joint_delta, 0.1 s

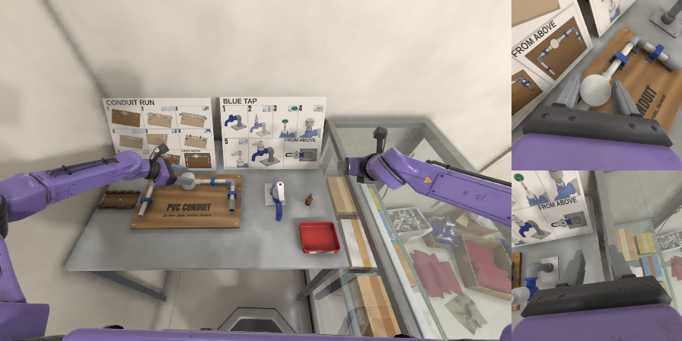R joints 116 72 54 123 36 60 48, 560 -288 189, 68 2 -73, 3 -100 0, 46. L joints 95 55 51 78 -11 -38 105, 608 285 53, 37 -60 -70, -85 -53 0, 56. Torso joints 829. Base. Camera 126 2 678, 64 2 -77, 2 -100 0

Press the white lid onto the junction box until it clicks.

R498496500496502498501500 L477490509482511501485490 B500500500
